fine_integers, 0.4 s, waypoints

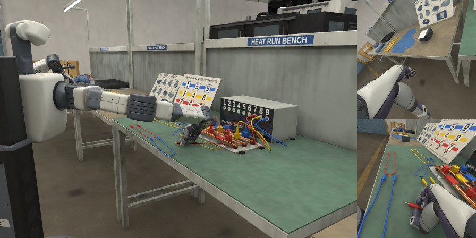R 258 -627 816, -5 46 -89, 99 12 0, 5, tips 18 32 106, 18 62 107, 7 43 74, -10 40 66, -22 40 59. L 582 128 1003, 0 0 -100, -100 0 0, 96, tips 15 12 123, 21 -106 124, 4 -106 125, -13 -107 122, -28 -104 102. Base. Camera -1006 -824 1252, 96 16 -23, 16 -99 0
25823,-62729,81599,-18248,-20514,-4524,510,1792,3235,10579,1795,6178,10722,662,4311,7402,-992,4012,6608,-2163,3953,5926,58183,12834,100299,22216,-22204,10,9600,1511,1199,12309,2107,-10566,12423,400,-10620,12530,-1251,-10689,12154,-2812,-10438,10221,0,0,0

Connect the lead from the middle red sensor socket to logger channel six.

25740,-62754,81404,-18250,-20502,-4492,0,1693,3635,10679,1795,5778,10822,660,4320,7422,-996,4010,6617,-2158,3961,5903,58198,12783,100299,22220,-22204,1,9600,1511,1199,12309,2107,-10566,12423,401,-10620,12530,-1251,-10689,12154,-2812,-10438,10221,0,0,-1
